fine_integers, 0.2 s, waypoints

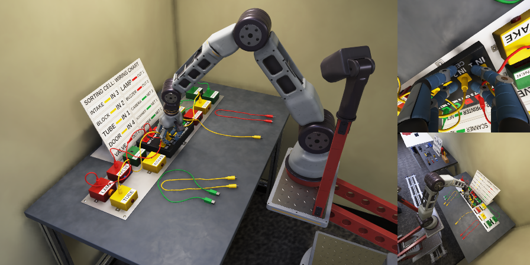R 872 63 69, 17 -11 -98, 54 84 0, 25, tips 18 -20 147, 18 22 147, -18 21 146, -18 -20 147. Base. Camera 270 1027 930, 35 -72 -60, -91 -42 -2
87248,6307,6863,8234,28219,-874,2532,1835,-1980,14652,1842,2152,14670,-1842,2130,14621,-1842,-1970,14705,0,0,0

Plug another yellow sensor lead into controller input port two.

87246,6305,7864,8249,28220,-900,2602,1834,-2005,14611,1842,2272,14695,-1842,2166,14647,-1842,-2005,14660,4,5,-1
